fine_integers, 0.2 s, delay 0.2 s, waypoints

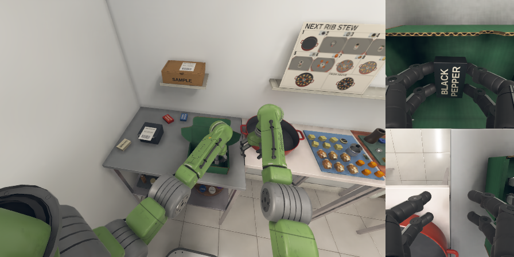R 591 -198 123, 0 1 -100, -3 100 1, 53, tips 18 -34 146, 18 35 147, -18 36 146, -18 -35 146. L 584 -24 51, 17 0 -99, -3 100 0, 40, tips 18 28 146, 18 -28 146, -18 -28 146, -18 28 146. Base. Camera 114 13 752, 68 12 -72, 18 -98 0
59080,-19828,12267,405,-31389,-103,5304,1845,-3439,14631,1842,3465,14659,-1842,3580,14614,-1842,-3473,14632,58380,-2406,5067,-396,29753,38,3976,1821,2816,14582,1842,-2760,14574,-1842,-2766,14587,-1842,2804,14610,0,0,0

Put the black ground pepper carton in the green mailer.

59084,-19827,12259,403,-31472,-18,5350,1845,-3454,14632,1842,3559,14660,-1842,3553,14612,-1842,-3438,14630,58391,-2439,1863,-445,29688,-1,2578,1823,2117,14420,1842,-1567,14307,-1842,-1595,14302,-1842,1555,14335,14,31,2
